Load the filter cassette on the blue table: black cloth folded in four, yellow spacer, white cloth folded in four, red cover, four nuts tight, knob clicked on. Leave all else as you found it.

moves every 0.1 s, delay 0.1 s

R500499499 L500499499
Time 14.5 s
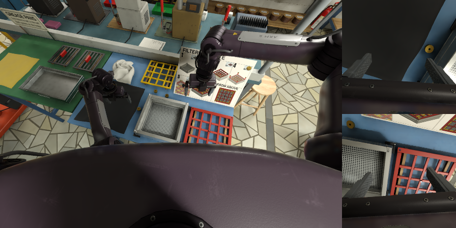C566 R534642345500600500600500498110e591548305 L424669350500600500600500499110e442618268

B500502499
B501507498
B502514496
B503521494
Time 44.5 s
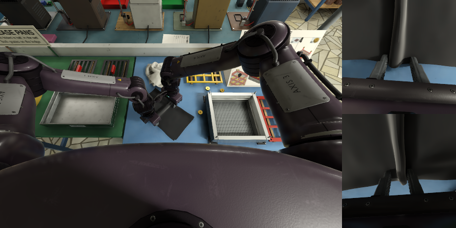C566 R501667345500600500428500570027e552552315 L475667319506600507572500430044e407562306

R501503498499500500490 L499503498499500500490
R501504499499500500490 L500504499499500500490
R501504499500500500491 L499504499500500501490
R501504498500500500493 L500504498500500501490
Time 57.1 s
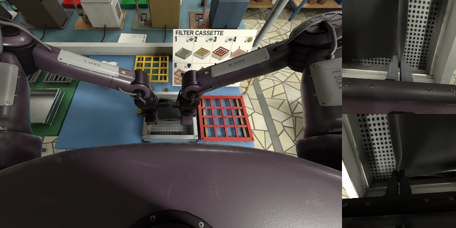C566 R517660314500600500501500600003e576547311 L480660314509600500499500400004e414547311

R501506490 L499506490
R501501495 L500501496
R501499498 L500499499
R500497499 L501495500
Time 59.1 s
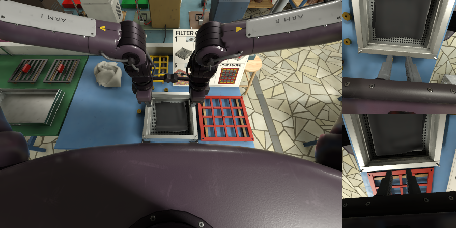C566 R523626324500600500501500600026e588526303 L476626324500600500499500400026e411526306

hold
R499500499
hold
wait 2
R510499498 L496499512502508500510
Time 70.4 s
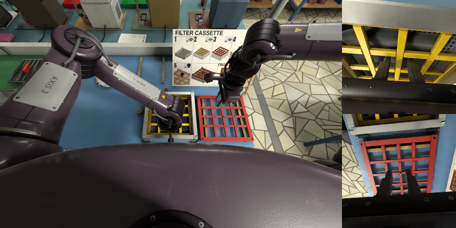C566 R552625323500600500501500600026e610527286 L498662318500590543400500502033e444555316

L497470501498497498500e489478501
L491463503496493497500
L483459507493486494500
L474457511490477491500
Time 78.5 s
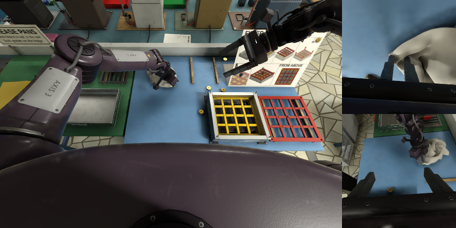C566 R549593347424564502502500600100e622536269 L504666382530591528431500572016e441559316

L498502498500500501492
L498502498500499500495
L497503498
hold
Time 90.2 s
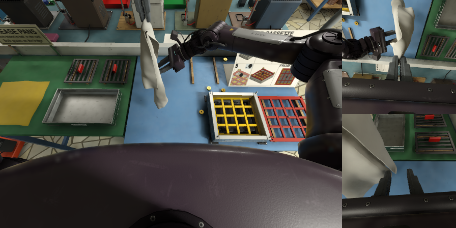C566 R484618365418557493491500600032e585552308 L483553347501597526400500502004e424486280

hold
hold
R491499494
R483500490e491500505
R480504490
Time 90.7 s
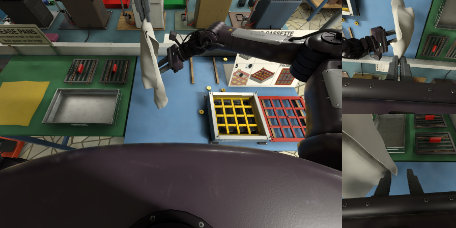C566 R481618363418557493491500600032e584552308 L483553347501597526400500502004e424486280

R482508494
R484511496
R486512498
R490515498
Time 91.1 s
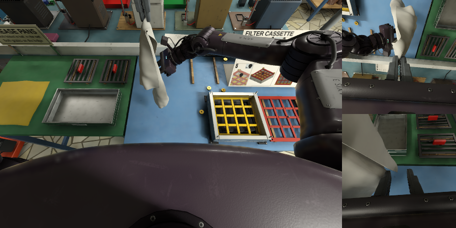C566 R474622362418557493491500600032e580554310 L483553347501597526400500501004e424486280

R493515497
R497509498
hold
hold
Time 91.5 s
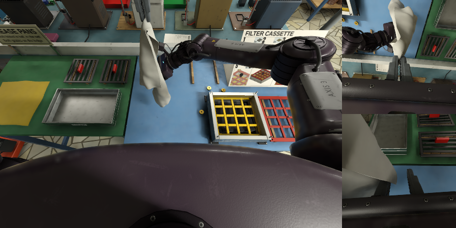C566 R471627361418557493491500600032e576557311 L483553347501597526400500502004e424486280

R500499498500500500468
hold
R500499499
hold
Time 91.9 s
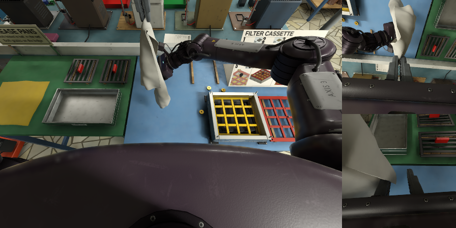C566 R471627361418557493491500600032e576557311 L483553347501597526400500502004e424486280

hold
hold
hold
hold
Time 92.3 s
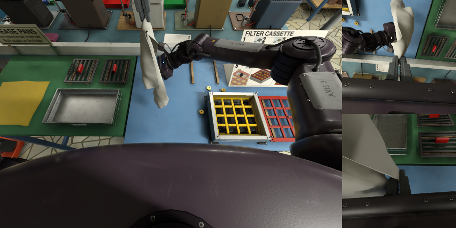C566 R471627361418557493491500600002e576557311 L483553347501597526400500501004e424486280

hold
hold
hold
hold
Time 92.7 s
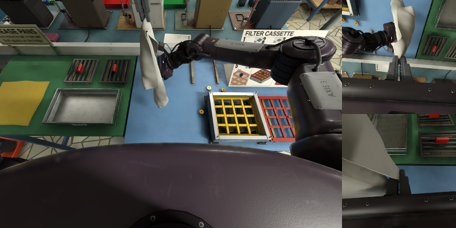C566 R471627361418557493491500600002e576557311 L483553347501597526400500502004e424486280

R502500498
hold
hold
hold
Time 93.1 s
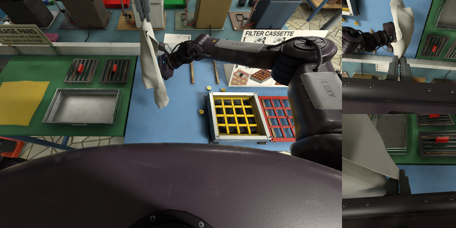C566 R471627361418557493491500600002e577557310 L483553347501597526400500502004e424486280

hold
hold
hold
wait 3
R508492496504498497500 L498502499
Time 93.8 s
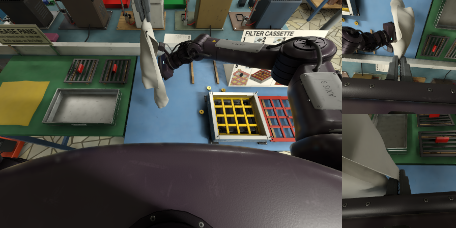C566 R471627361418557493491500600002e577557310 L483553347501597526400500502004e424486280

R518485492507495494500 L496506499
R529477489511492491500 L493510498
R537471486513489489500 L491512498
R544466483515486486500e522448487 L490515498
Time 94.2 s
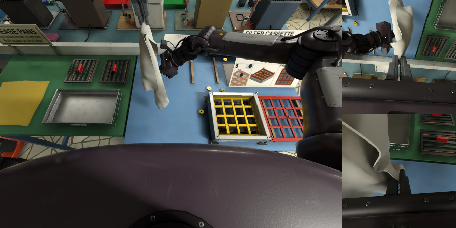C566 R479621359424564494484491598002e583549309 L481555347501597526400500501004e422487281

R549463482516484484500 L489517498
R550461482515483484500 L488517498
R549461482514482484500 L488517498
R547459483514480483500 L489520499500498499500
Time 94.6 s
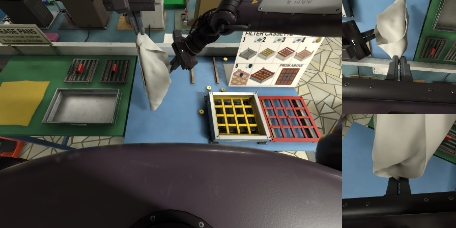C566 R499605352441581496460475588002e593527301 L476563347501597526400500502004e417490282

R543457485514479483500e499452474 L490524499500495497500
R532455489515479483500e491454475 L494529498500490493500
R519454494517479484500e484458477 L497534498500485489500
R508453498518478484500 L500538498499481485500
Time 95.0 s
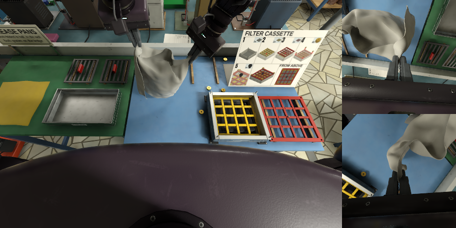C566 R517587346463593501430471565002e594507289 L473574347504597526400506493004e410496285

R501452501518478484500 L502540497498478483500e476529509
R498453502517479483500e472469482 L503541497497477482500e478530508
R499454502516480483500e473475485 L504540497496478483500e479531507
R499458502514481484500e477482489 L504536497496480484500e482529506
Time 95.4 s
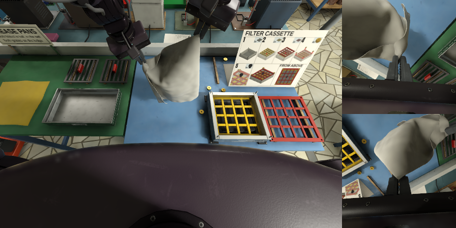C566 R519567346484597518407479531002e585491279 L474591347519595526412528462004e400508288

R500463501511484486500e478486491 L504530498496483486500
R500472500508488489500 L503523498496488490500
R501480500505492492500 L502516498497492494540
R502489499503496496500 L501508498499496497540
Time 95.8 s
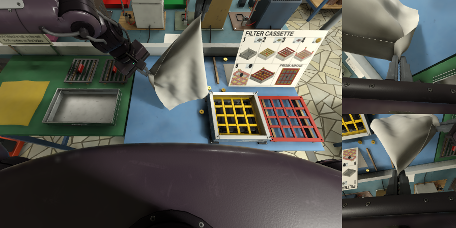C566 R518551347498595532400496505002e577484273 L475605347531591526432541439004e393519290

R503495499 L499504498500498500540
L500501499500500501537
hold
hold
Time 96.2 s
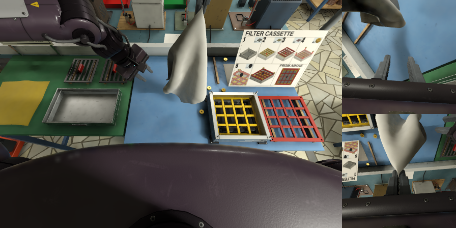C566 R519548348500594535400500502002e575483272 L475607346533591527436542436042e392521290

L500498499500499499540
R500499498 L496496499497497496540
L491494499494494492536
L485491500489489487500
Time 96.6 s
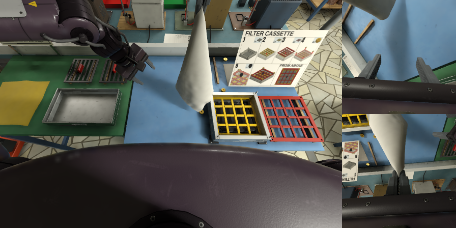C566 R519548347500594534400499502002e575483272 L475607346535590526438543434078e390522289

L481488500485486483500
L480486501484486482500
L479486501482486483500
L479486501481486483500
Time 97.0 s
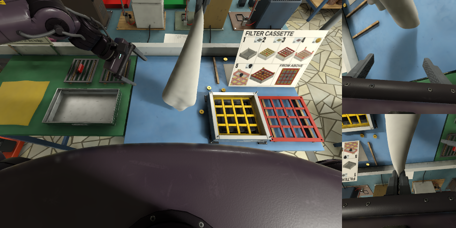C566 R519548347500594534400499502002e576483272 L467602347551585516462539416100e382529280

R502500499 L480486500480486484500
L481486500480487485500
L482486501481489486500e497504496
L486489500484492489500
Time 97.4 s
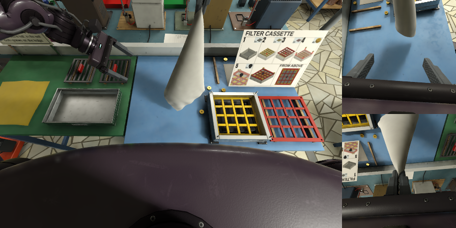C566 R519548348500594534400499502002e576483272 L458596348568573505488517402100e377534274

L490492500489495493500
L496496499495498496500
L500498499499499499500
hold
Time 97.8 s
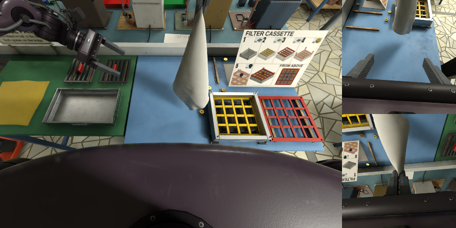C566 R519548348500594534400499502002e576483272 L453593349577564499498500400100e376535273

L502499498500500500500
hold
L501499499
hold
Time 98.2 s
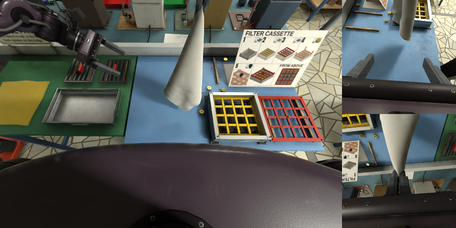C566 R519548348500594534400499502002e576483272 L453593349577564499498500400100e376535273

R502500499
hold
hold
hold
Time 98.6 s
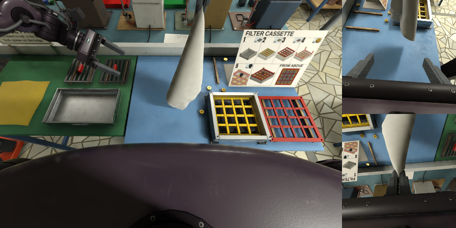C566 R519549348500594534400499502002e576483272 L453593349577564499498500400100e376535273

hold
hold
hold
hold
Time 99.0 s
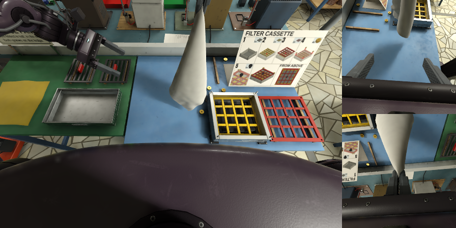C566 R519549348500594534400499502002e576483272 L453593349577564499498500400100e376535273

hold
hold
hold
hold
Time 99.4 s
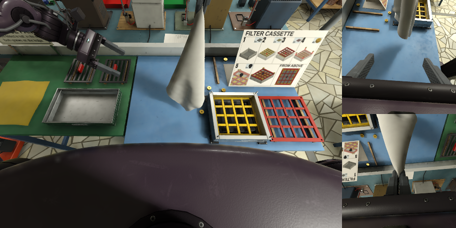C566 R519549348500594534400499502002e576483272 L453593349577564499498500400100e376535273

hold
hold
hold
hold
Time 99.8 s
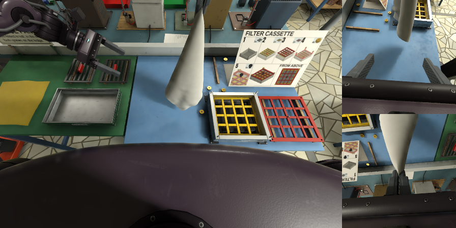C566 R519549348500594534400499502002e576483272 L453593349577564499498500400100e376535273

hold
hold
hold
hold
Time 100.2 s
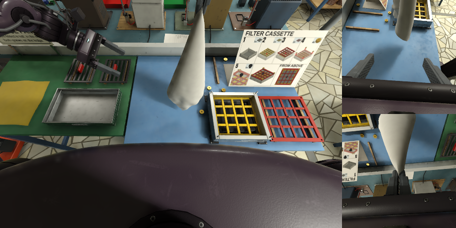C566 R519549348500594534400499502002e576483272 L453593349577564499498500400100e376535273

hold
hold
hold
hold
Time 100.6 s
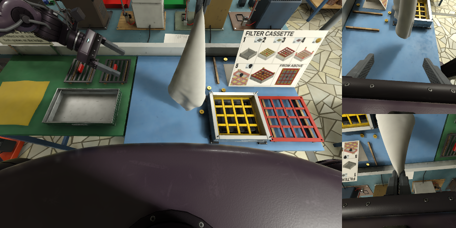C566 R519549348500594534400499502002e576483272 L453593349577564499498500400100e376535273

hold
hold
hold
hold
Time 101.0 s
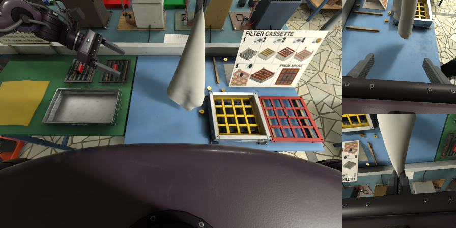C566 R519549348500594534400499502002e576483272 L453593349577564499498500400100e376535273

hold
hold
hold
hold
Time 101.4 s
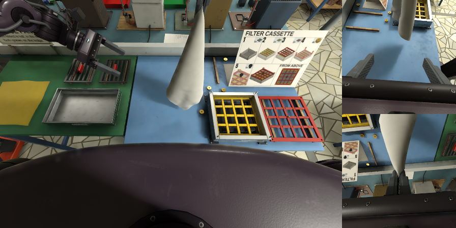C566 R519549348500594534400499502002e576483272 L453593349577564499498500400100e376535273

hold
hold
hold
hold
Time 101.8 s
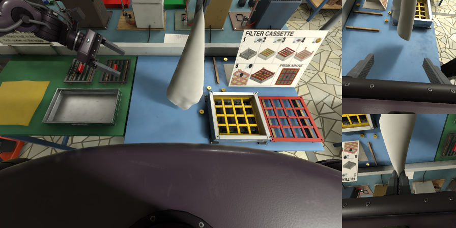C566 R519549348500594534400499502002e576483272 L453593349577564499498500400100e376535273

hold
hold
hold
hold
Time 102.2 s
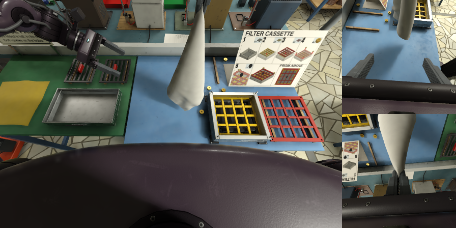C566 R519549348500594534400499502002e576483272 L453593349577564499498500400100e376535273

hold
hold
hold
hold
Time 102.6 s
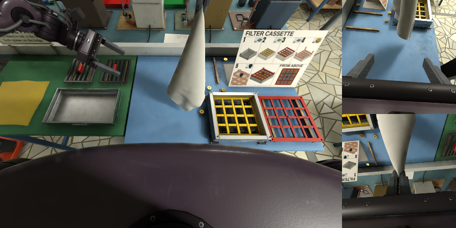C566 R519549348500594534400499502002e576483272 L453593349577564499498500400100e376535273

hold
hold
hold
hold
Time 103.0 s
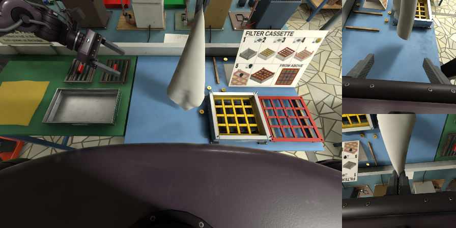C566 R519549348500594534400499502002e576483272 L453593349577564499498500400100e376535273

hold
hold
hold
hold
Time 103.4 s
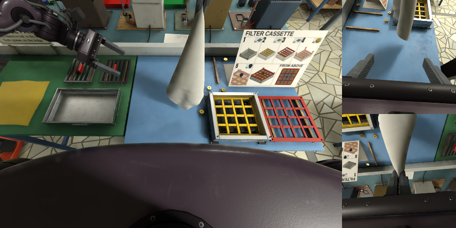C566 R519549348500594534400499502002e576483272 L453593349577564499498500400100e376535273

hold
hold
hold
hold
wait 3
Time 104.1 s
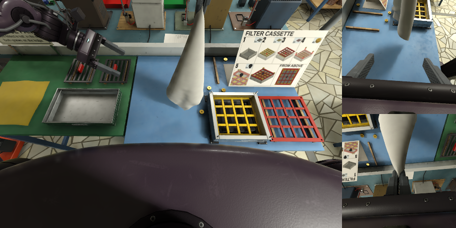C566 R519549348500594534400499502002e576483272 L453593349577564499498500400100e376535273

hold
hold
hold
hold
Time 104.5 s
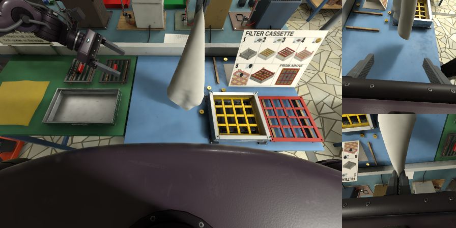C566 R519549348500594534400499502002e576483272 L453593349577564499498500400100e376535273

hold
hold
R501500498499493499500
R501500498499486499500
R501499499499480500500e514508506
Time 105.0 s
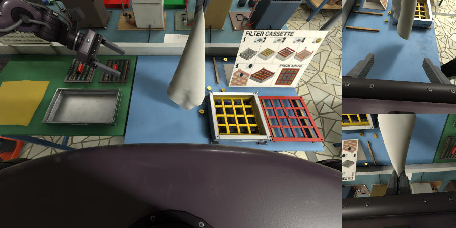C566 R519549348499594533400500495002e576483272 L453593349577564499498500400100e376535273

R501499499499475501500
R501499499500471501500
R500499498501469500500e516511508
R499499498500469500500
